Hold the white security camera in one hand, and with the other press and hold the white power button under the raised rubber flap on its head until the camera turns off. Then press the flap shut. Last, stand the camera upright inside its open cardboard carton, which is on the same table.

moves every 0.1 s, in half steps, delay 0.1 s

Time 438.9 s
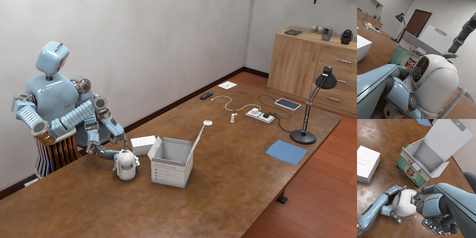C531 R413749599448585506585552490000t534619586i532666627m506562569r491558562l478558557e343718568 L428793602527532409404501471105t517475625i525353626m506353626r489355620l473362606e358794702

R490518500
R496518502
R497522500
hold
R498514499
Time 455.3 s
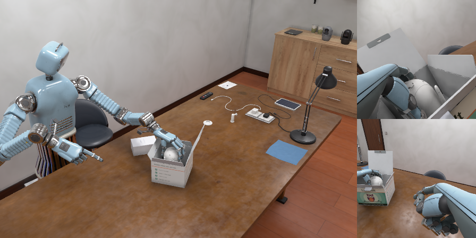C531 R390744560513581558591514461000t534619586i532667627m506562569r491558562l478558557e285741554 L491775609507597477413517546094t517466628i526356628m506354628r489360623l473358606e412763694

L500500500t500513498i499488499m501491499l499487494
Lt499513496i500495499m500497499r500494499l500497498
Lt500503499r500498500l500499500
Lt500498500i500502500m500501500
hold
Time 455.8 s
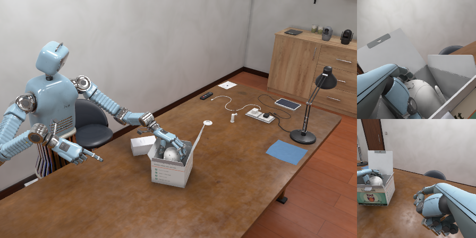C531 R390744560513581558591514461000t534619586i532667627m506562569r491558562l478558557e285741554 L491775609507597477413517546108t516478626i525345627m506345627r489345622l472344603e412763694

hold
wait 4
L500492500
L500480500
L498458499
L498436499
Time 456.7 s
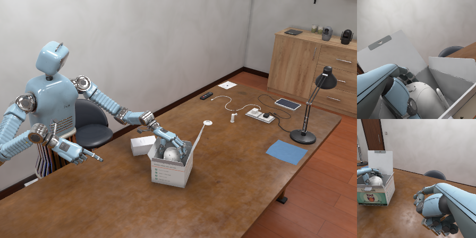C531 R390744559513581558591514461000t534619586i532667627m506562569r491558562l478558557e285741554 L491772609507597477413517546108t517475626i525346627m506346627r489345622l472345603e412762694

L497418503499500502500
L495406509496500505500
L486406520492502509500
L473418537486502517500
L466434552481502523500
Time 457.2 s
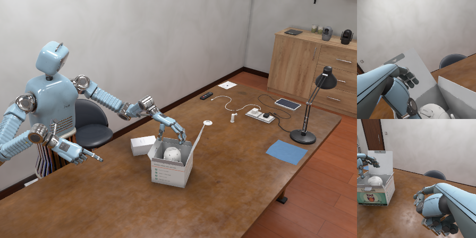C531 R390744559513581558591514461000t534619586i532667627m506562569r491558562l478558557e285741554 L488749612502596472412515546108t517475626i525346627m506346627r489345622l472345603e418754693

L462452559479504526500
L461462558477504528500
L463468552479502526500
L468472546482502522500
L475478537486502517500
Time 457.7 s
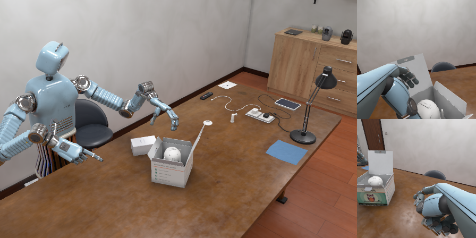C531 R390744560513581558591514461000t534619586i532667627m506562569r491558562l478558557e285741554 L477736626480586454411504546108t517476626i525346627m506346627r489345622l472345603e418754701

L483486525490502512500
hold
hold
hold
hold
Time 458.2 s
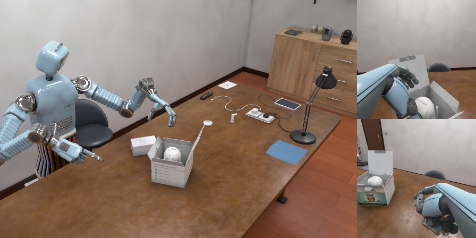C531 R390744559513581558591514461000t534619586i532667627m506562569r491558562l478558557e285741554 L474733630473582449412500547108t517476626i525346627m506346627r489345622l472345603e418755704

hold
hold
hold
hold
hold
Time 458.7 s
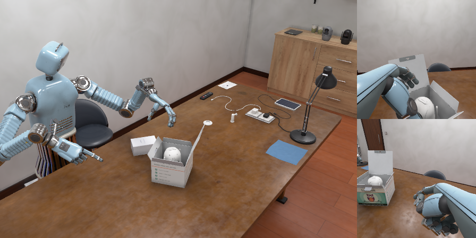C531 R390744559513581558591514461000t534619586i532667627m506562569r491558562l478558557e285741554 L474734629473582449412500547108t517476626i525346627m506346627r489345622l472345603e418755704

hold
hold
hold
hold
hold
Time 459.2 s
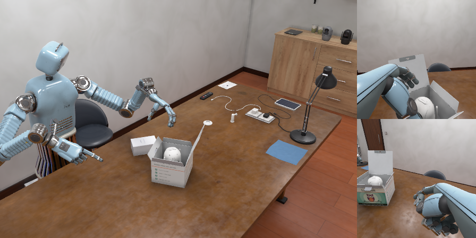C531 R390744559513581558591514461000t534619586i532667627m506562569r491558562l478558557e285741554 L474734629473582449412500547108t517476626i525346627m506346627r489345622l472345603e418755704

done
